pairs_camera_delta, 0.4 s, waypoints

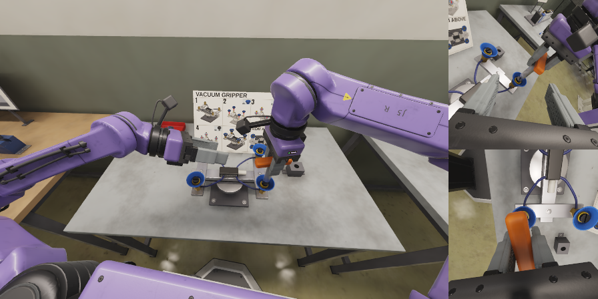R 128 44 403, 1 68 73, -13 -73 67, 28. L -18 6 380, 91 17 39, 32 33 -89, 74. Base. Head 9 48. Camera 600, 0 -67 -74

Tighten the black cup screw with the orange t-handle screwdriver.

R: position x=+0 y=+2 z=+2 rotation rx=-0.1 ry=+37.7 rz=+41.2 grip=-28 | L: position x=+0 y=+0 z=+0 | base forward=+0 left=+0 turn_left=+0.0
